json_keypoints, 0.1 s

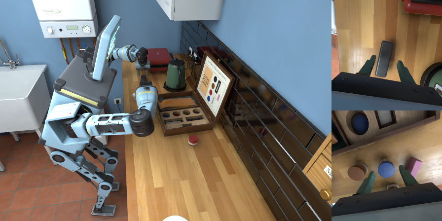R 390 2 64, 1 0 -100, 14 -99 0, 67. L 336 518 76, 1 27 -96, 100 -2 0, 59. Base. Camera 457 -986 885, 4 79 -62, 100 -2 3
{"right": {"points": [388.8, 1.1, 183.8, 383.2, 44.9, 64.0, 395.9, -41.6, 63.7]}, "left": {"points": [335.2, 485.5, 191.9, 375.9, 517.3, 76.5, 296.5, 518.7, 76.2]}, "base": [0.0, 0.0, 0.000]}

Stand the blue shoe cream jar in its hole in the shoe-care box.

{"right": {"points": [387.2, 2.1, 165.8, 381.5, 45.9, 46.0, 394.1, -40.6, 45.7]}, "left": {"points": [335.5, 485.5, 191.8, 376.3, 517.4, 76.4, 296.8, 518.8, 76.1]}, "base": [0.0, 0.1, 0.000]}
